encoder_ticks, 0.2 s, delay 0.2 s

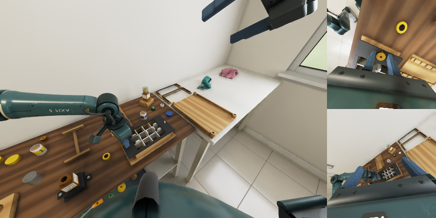R joints 93 57 -33 123 -87 89 60, 402 -177 479, 69 50 -52, 32 -86 -40, 110. L joints 99 38 -111 114 -90 73 -152, 397 135 75, 0 0 -100, 73 68 0, 33. Torso joints 364. Base. Camera 113 -9 500, 75 -8 -66, -11 -99 0
3105,2691,1671,3444,1053,3060,2736,110,3173,2486,784,3350,1027,2878,316,33,364,0,0,2048

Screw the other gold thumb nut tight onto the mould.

3106,2691,1671,3444,1053,3060,2736,110,3185,2494,792,3352,1042,2889,330,38,364,0,0,2048
